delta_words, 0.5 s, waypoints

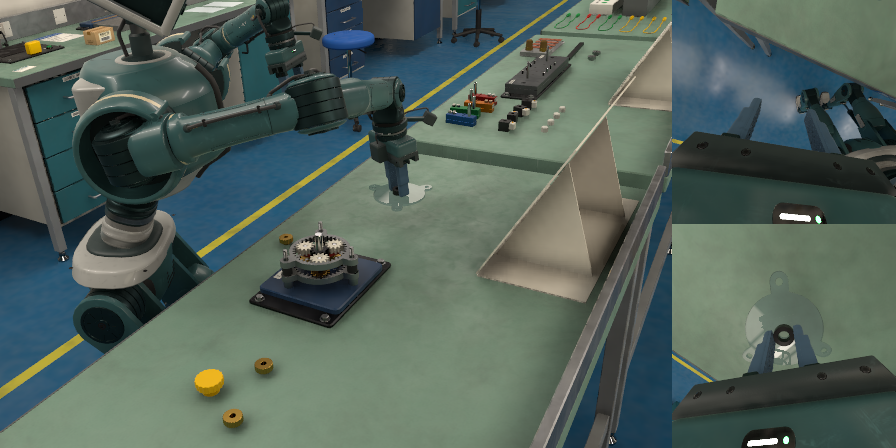R 93 606 1304, 11 99 6, 48 0 -88, 27. L -121 483 1574, 19 98 -8, -38 0 -93, 61. Base. Camera 669, -3 46 89, 100 6 0

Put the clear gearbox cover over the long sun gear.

R left 5 up 58 near 9 ccw 2 close 5 L right 0 B500500500
